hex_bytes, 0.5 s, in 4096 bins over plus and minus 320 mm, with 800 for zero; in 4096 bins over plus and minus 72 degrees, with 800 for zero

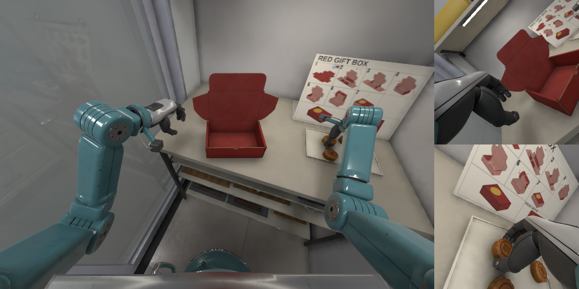R 488 471 417, -1 100 2, 73 -1 69, 44, tips 15 16 124, 21 75 125, 4 76 125. L -130 326 354, 14 93 35, -35 38 -86, 36, tips 15 -22 124, 21 -72 125, 4 -73 125. Base. Head 0 50. Camera 1304, 0 77 64, 100 0 0

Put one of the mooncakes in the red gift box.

96D67A6E081C7E5571B368058078018007F8800800800800800800800800800800A05800800800800800800800800800800800800800800
